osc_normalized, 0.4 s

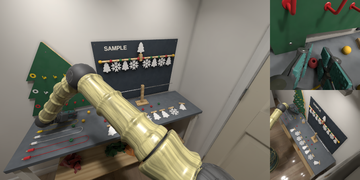R 953 -96 31, 46 -71 -53, -84 -55 0, 23. Base. Head -41 31. Camera 118 -59 652, 65 -56 -51, -65 -76 0

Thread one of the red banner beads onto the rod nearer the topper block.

[-0.065, 0.095, 0.090, 0.005, 0.012, 0.001, 0.66, 0.000, 0.000, 0.000, 0.000, 0.000]
